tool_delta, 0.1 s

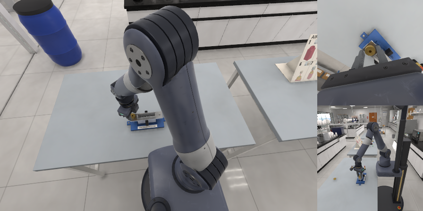R -139 637 334, 0 100 0, 38 0 93, 37. Base. Head -7 58. Camera 735, 0 85 52, 100 0 0

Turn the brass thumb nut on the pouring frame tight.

R499500501500500443500 B500500500 E500500
